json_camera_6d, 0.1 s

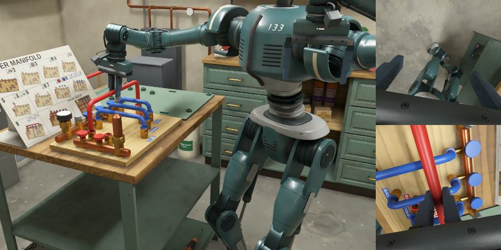R -258 -114 1283, -11 89 44, -90 -28 33, 15. L 283 -110 814, 1 92 38, -95 -12 30, 110. Base. Camera 1399, 0 -92 -39
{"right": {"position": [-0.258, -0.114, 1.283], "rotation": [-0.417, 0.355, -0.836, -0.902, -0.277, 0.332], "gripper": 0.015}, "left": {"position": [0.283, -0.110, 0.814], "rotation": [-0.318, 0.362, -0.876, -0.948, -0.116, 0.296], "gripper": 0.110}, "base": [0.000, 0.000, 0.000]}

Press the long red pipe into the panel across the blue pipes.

{"right": {"position": [-0.257, -0.108, 1.285], "rotation": [-0.418, 0.355, -0.836, -0.902, -0.277, 0.332], "gripper": 0.007}, "left": {"position": [0.283, -0.110, 0.814], "rotation": [-0.318, 0.362, -0.876, -0.948, -0.116, 0.296], "gripper": 0.110}, "base": [0.000, 0.000, 0.000]}
